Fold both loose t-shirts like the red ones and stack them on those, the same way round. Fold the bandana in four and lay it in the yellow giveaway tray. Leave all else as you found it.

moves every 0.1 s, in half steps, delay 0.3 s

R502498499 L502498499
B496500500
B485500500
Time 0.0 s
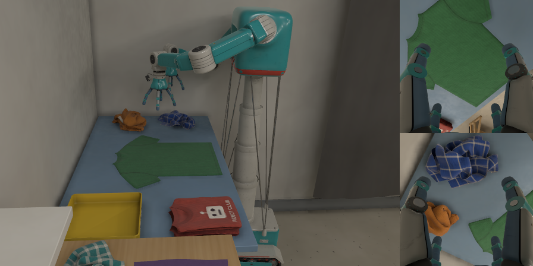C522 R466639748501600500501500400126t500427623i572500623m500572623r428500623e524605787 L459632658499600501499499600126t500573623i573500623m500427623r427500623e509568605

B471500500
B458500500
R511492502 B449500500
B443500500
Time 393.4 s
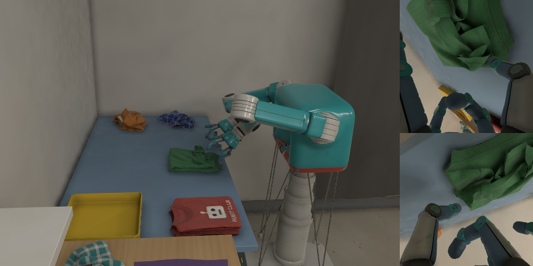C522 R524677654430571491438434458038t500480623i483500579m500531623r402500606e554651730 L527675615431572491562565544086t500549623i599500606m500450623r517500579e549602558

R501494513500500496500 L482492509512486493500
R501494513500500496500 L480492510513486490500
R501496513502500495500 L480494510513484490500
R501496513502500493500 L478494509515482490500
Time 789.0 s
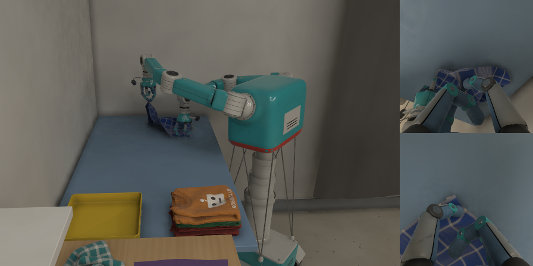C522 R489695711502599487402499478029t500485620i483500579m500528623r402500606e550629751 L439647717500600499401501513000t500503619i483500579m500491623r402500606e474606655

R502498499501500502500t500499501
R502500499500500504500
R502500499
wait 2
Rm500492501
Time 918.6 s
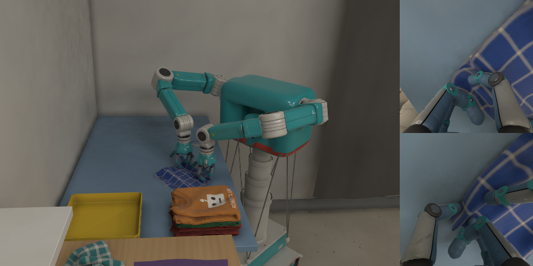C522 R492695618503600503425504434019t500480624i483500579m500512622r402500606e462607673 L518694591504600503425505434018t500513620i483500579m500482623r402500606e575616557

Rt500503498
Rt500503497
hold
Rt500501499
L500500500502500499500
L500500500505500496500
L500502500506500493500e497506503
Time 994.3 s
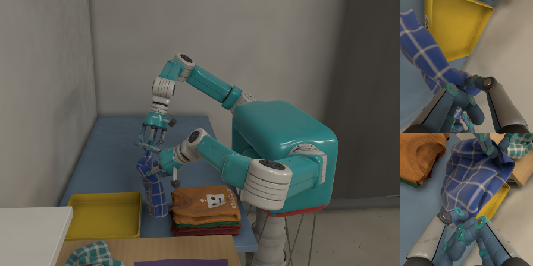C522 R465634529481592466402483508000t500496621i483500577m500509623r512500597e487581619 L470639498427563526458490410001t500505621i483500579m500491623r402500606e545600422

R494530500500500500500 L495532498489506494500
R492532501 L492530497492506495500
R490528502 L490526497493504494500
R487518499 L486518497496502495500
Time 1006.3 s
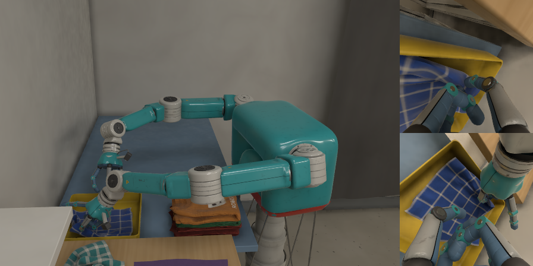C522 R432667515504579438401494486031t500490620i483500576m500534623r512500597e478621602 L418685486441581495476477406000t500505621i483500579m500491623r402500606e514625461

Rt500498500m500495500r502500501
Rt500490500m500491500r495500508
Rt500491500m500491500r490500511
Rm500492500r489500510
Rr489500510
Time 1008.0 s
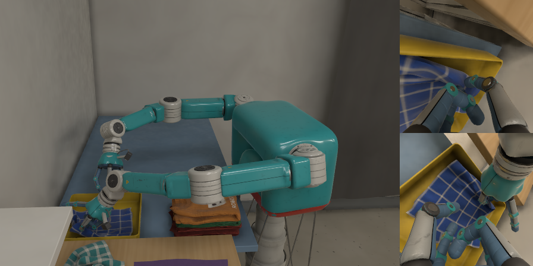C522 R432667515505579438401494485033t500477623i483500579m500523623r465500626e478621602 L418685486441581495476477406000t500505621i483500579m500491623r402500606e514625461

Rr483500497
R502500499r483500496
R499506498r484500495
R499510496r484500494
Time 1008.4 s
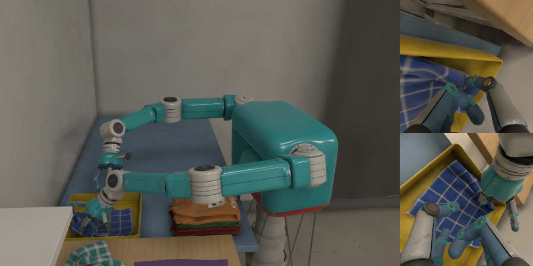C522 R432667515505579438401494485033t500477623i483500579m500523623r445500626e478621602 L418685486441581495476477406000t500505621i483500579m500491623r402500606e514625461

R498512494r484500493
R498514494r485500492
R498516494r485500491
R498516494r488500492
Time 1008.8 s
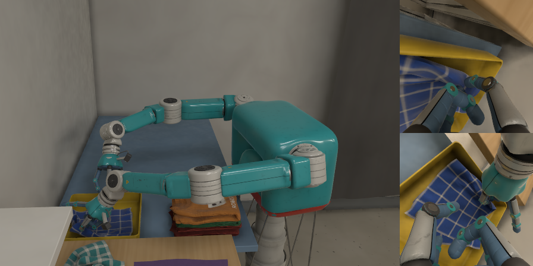C522 R432669514505579438401494485033t500477623i483500579m500523623r426500621e478623601 L418685486441581495476477406000t500505621i483500579m500491623r402500606e514625461

R498516494r492500495
R497516493r494500496
R498514494499500498500r495500497
R500512496r496500497
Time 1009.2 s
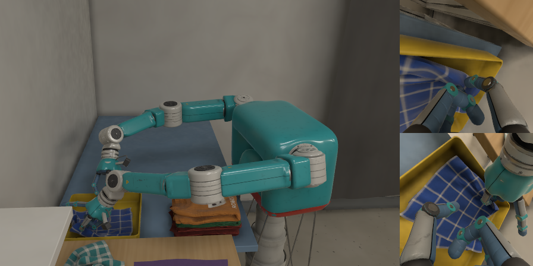C522 R431673513505579438401494485033t500476623i483500579m500523623r409500611e479626597 L418685486441581495476477406000t500505621i483500579m500491623r402500606e514625461

R499508498r497500498
R499504498
Rr499500499
hold
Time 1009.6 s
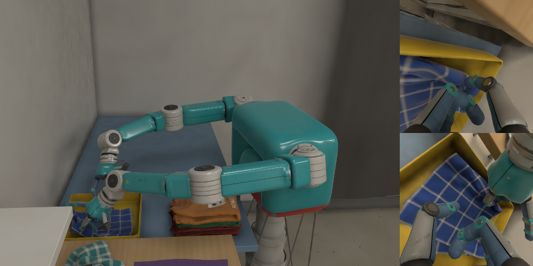C522 R430676512506578438401495485033t500476623i483500579m500523623r404500608e480628595 L418685486441581495476477406000t500505621i483500579m500491623r402500606e514625461

R503496501
hold
hold
R501502504
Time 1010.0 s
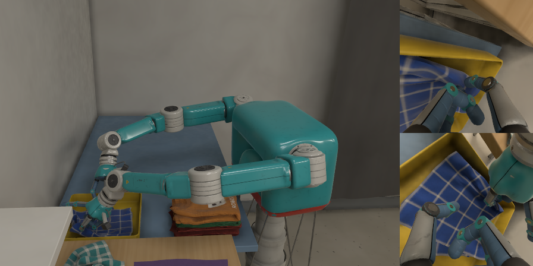C522 R430677512506578438401495485033t500476623i483500579m500523623r402500607e480628593 L418685486441581495476477406000t500505621i483500579m500491623r402500606e514625461

R501508508
R501514508
R501514508
R501512504
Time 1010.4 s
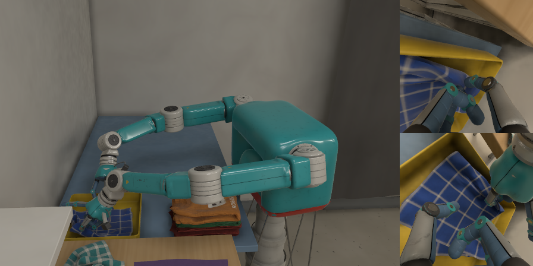C522 R430678512506578438401495485033t500476623i483500579m500523623r402500606e480629594 L418685486441581495476477406000t500505621i483500579m500491623r402500606e514625461

R503510501
R504508500
R503504501
hold
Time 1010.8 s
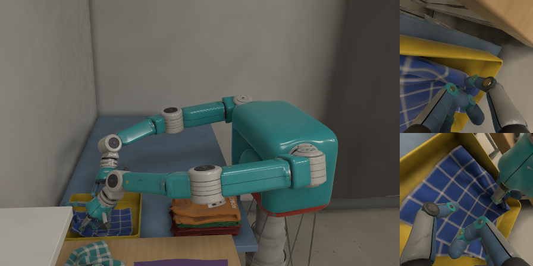C522 R430682513506578438401495485033t500476623i483500579m500523623r402500606e480631595 L418685486441581495476477406000t500505621i483500579m500491623r402500606e514625461

hold
hold
R504496500
R509496501
R513498501e495490515
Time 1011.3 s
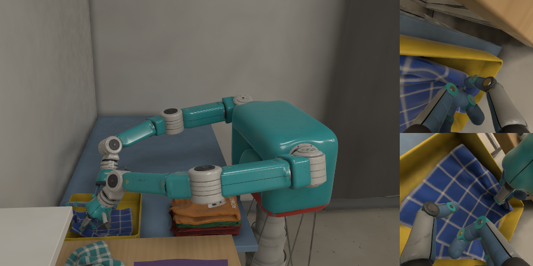C522 R430683513506578438401495485033t500476623i483500579m500523623r402500606e480631595 L418685486441581495476477406000t500505621i483500579m500491623r402500606e514625461

R515498501e495490515
R517496500
R519498499
R517496500
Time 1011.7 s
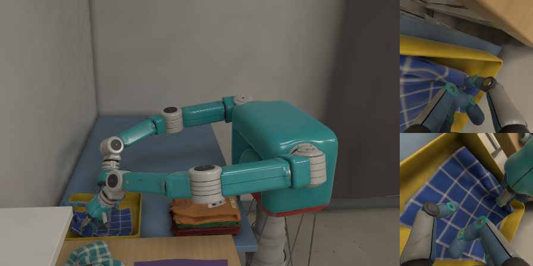C522 R432682513505578438401495485033t500476623i483500579m500523623r402500606e479630598 L418685486441581495476477406000t500505621i483500579m500491623r402500606e514625461

R518496502
R520498501
R517498500
R513496499
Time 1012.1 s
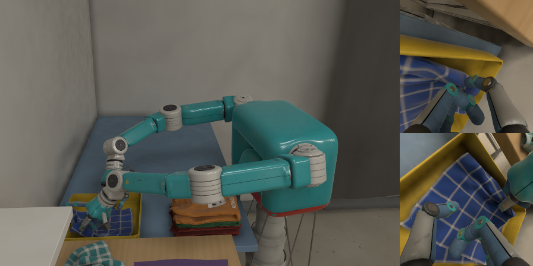C522 R436683513505578438401495485033t500477623i483500579m500523623r402500606e478629602 L418685486441581495476477406000t500505621i483500579m500491623r402500606e514625461

R511496500
hold
hold
hold
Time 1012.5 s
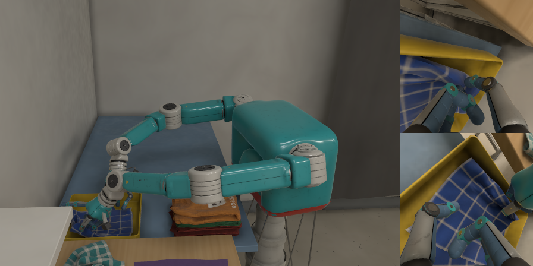C522 R438683513505578438401495485033t500477623i483500579m500523623r402500606e478629603 L418685486441581495476477406000t500505621i483500579m500491623r402500606e514625461

R500492500
R497486499
R493484498
R489488500
R480492499
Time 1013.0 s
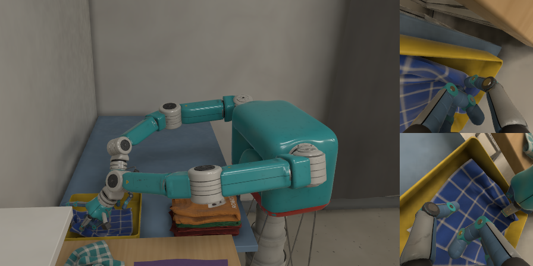C522 R438682513505578438401495485033t500477623i483500579m500523623r402500606e478628604 L418685486441581495476477406000t500505621i483500579m500491623r402500606e514625461

R474494499
R471498498
R477502501
R487506501
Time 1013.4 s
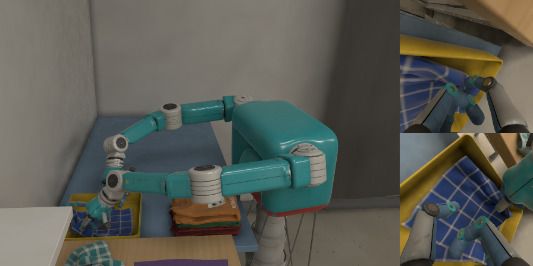C522 R434680513506578438401495485033t500477623i483500579m500523623r402500606e479629599 L418685486441581495476477406000t500505621i483500579m500491623r402500606e514625461

R496508500
R500508500
R501506502
R501504502
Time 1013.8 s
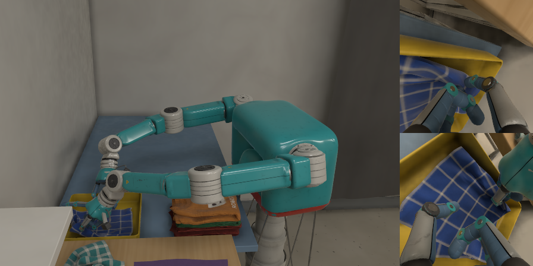C522 R430682513506578438401495485033t500477623i483500579m500523623r402500606e480630594 L418685486441581495476477406000t500505621i483500579m500491623r402500606e514625461

R502502499
hold
R502500499500500500500
R503500501
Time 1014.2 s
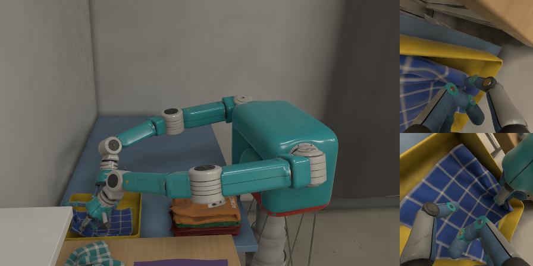C522 R430683513505578438401495485033t500477623i483500579m500523623r402500606e481631593 L418685486441581495476477406000t500505621i483500579m500491623r402500606e514625461

hold
R501500502
hold
hold
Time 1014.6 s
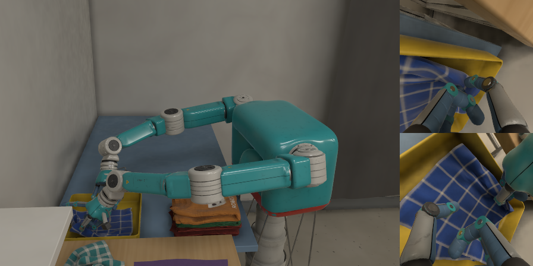C522 R430683513505579439401495485033t500477623i483500579m500523623r402500606e481631593 L418685486441581495476477406000t500505621i483500579m500491623r402500606e514625461

R504500500
R509500501
R513500499
R515498501
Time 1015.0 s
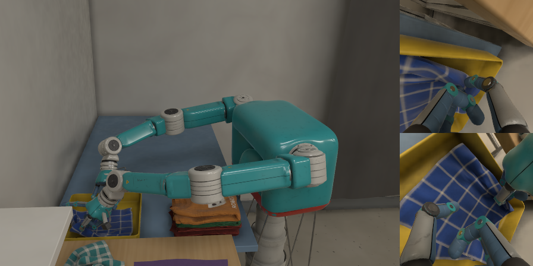C522 R430683513505579439401495485033t500477623i483500579m500523623r402500606e481631594 L418685486441581495476477406000t500505621i483500579m500491623r402500606e514625461

R517498500
R517498500
R517498500
R519500499
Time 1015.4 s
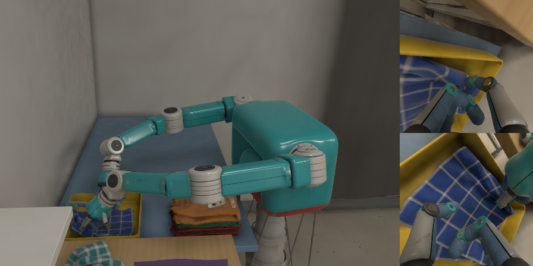C522 R433683512505579439401495485033t500477623i483500579m500523623r402500606e479630597 L418685486441581495476477406000t500505621i483500579m500491623r402500606e514625461

R517498500
R515498501
R513498499
R511498500
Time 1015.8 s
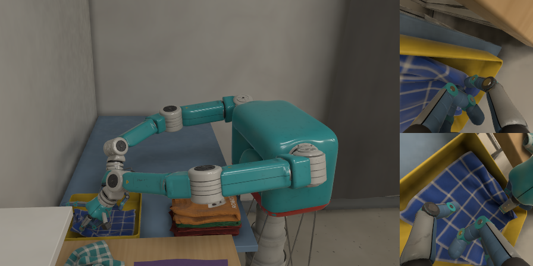C522 R436683512505579439401495485033t500477623i483500579m500523623r402500606e479630601 L418685486441581495476477406000t500505621i483500579m500491623r402500606e514625461

hold
hold
hold
hold
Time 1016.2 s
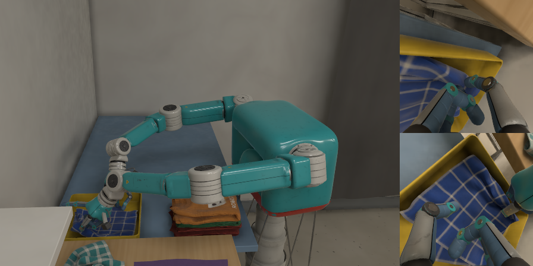C522 R438683512505579439401495485033t500477623i483500579m500523623r402500606e478630602 L418685486441581495476477406000t500505621i483500579m500491623r402500606e514625461

R506498498
R509498496
R511498496e499494503
R511498496
R515498494
R516498496
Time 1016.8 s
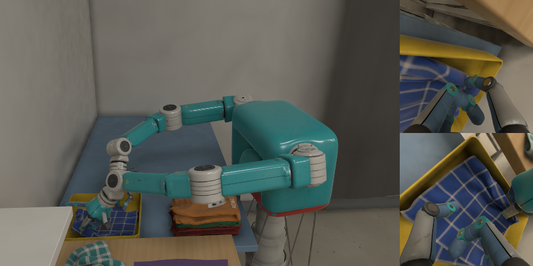C522 R439683512505579439401495485033t500477623i483500579m500523623r402500606e478630602 L418685486441581495476477406000t500505621i483500579m500491623r402500606e514625461

R518498495
R515498494
R515498494
R513498495
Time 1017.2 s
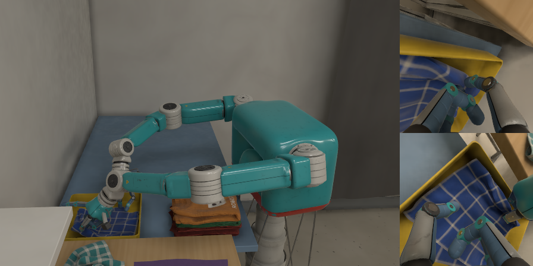C522 R441683511505579439401495485033t500477623i483500579m500523623r402500606e478628603 L418685486441581495476477406000t500505621i483500579m500491623r402500606e514625461

R511498496
R509498496
hold
hold
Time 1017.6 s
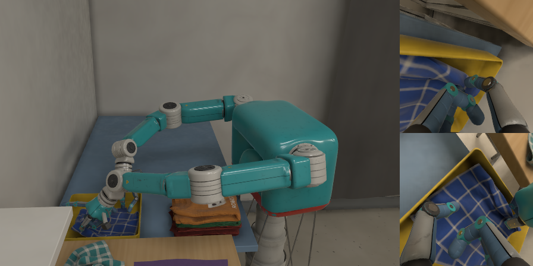C522 R444683510505579439401495485033t500477623i483500579m500523623r402500606e478628604 L418685486441581495476477406000t500505621i483500579m500491623r402500606e514625461

R503498501
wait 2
R504498499499498496500
R507498497500498494500
R510498498502498493500
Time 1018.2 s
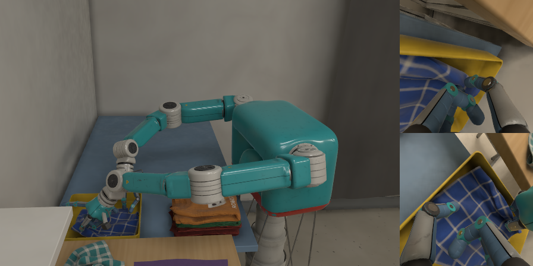C522 R445683509505579439401495485033t500477623i483500579m500523623r402500606e478627604 L418685486441581495476477406000t500505621i483500579m500491623r402500606e514625461

R510498498501498491500
R507498497499498492500
R507498497499498492500
R509500496501498491500
